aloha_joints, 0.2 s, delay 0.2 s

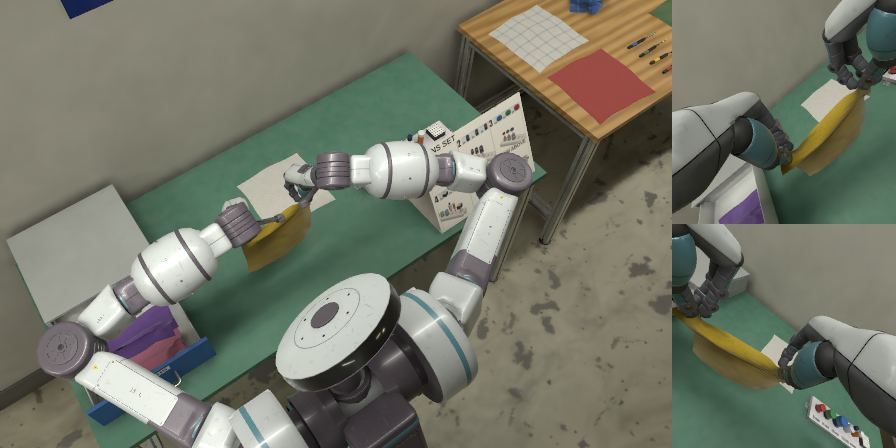R joints 104 65 -66 130 66 -84 55, 617 -228 343, 0 -1 -100, 99 13 0, 0, tips 23 62 150, 30 80 154, 6 55 152. L joints 116 32 -81 123 61 -91 77, 621 -42 343, 0 1 -100, -98 19 0, 0, tips 20 -47 154, 30 -63 155, 6 -59 154. Torso joints 473. Base. Camera -260 201 1742, 46 -27 -85, -57 -82 -5
[2.027, 0.563, -1.410, 2.144, 1.062, -1.583, 1.348, 0.00, 0.020, -0.047, 0.154, 0.030, -0.063, 0.155, 0.006, -0.059, 0.154, 1.812, 1.137, -1.148, 2.270, 1.150, -1.462, 0.961, 0.00, 0.023, 0.062, 0.150, 0.030, 0.080, 0.154, 0.006, 0.055, 0.152, 0.473, 0.000, 0.000, 0.000]

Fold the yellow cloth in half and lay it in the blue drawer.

[2.017, 0.677, -1.392, 2.178, 1.077, -1.548, 1.289, 0.00, 0.023, -0.071, 0.146, 0.029, -0.049, 0.150, 0.007, -0.055, 0.152, 1.841, 1.021, -1.179, 2.261, 1.110, -1.516, 1.050, 0.00, 0.023, 0.070, 0.147, 0.029, 0.074, 0.152, 0.006, 0.055, 0.151, 0.475, 0.000, 0.000, 0.000]
